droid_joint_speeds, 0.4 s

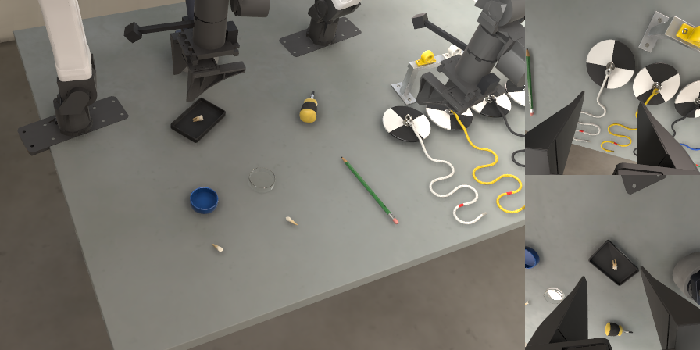R joints 67 -4 112 73 92 -12, 154 -117 108, 3 -3 -100, -98 19 -3, 75. L joints 0 28 72 83 88 0, 398 295 115, -5 -3 -100, -2 100 -3, 75. Camera 897 -545 911, -47 42 -77, 55 83 11

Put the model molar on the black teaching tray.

done
